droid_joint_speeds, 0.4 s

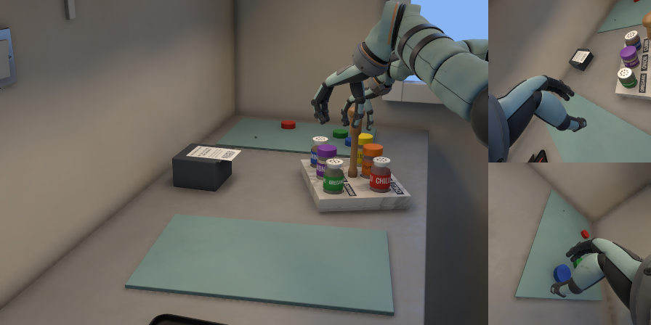R joints 94 89 -78 99 91 -79 88, 600 -402 81, -1 0 -100, 90 -44 -1, 58, tips 13 4 104, 20 75 105, 5 74 105. L joints 118 64 -71 97 113 -92 75, 583 120 239, 1 -1 -100, -97 26 -1, 47, tips 13 -10 104, 20 -69 105, 6 -69 106. Torso joints 157. Base. Camera 452 1140 530, 28 -90 -35, -96 -29 -1

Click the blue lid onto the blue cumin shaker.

[-0.21, 0.01, 0.02, -0.29, -0.07, 0.42, -0.50, 0.28, 0.000, 0.000, 0.000, 0.000, 0.000, 0.000, 0.000, 0.000, 0.000, 0.00, 0.00, 0.00, 0.00, 0.00, 0.00, 0.00, 0.42, 0.000, 0.000, 0.000, 0.000, 0.000, 0.000, 0.000, 0.000, 0.000, 0.000, 0.000, 0.000, 0.000]
